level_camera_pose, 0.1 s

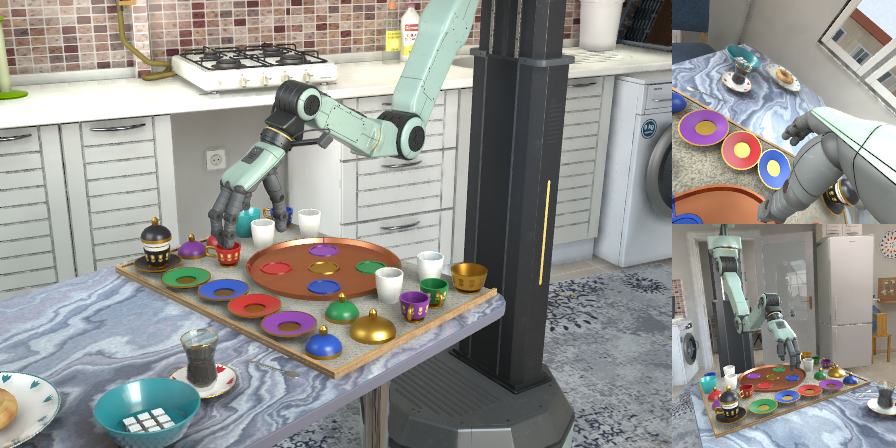R -156 531 1475, 0 100 0, -78 0 -63, 105, tips 19 -6 148, 30 118 150, 8 118 150, -13 48 80. Base. Camera 671, 0 33 94, 100 0 0
R461633619500600500422500437105t500500500i500500500m500500500r500500500 B500500500

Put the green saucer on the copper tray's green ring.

R449638623499600499423499437105i500500501
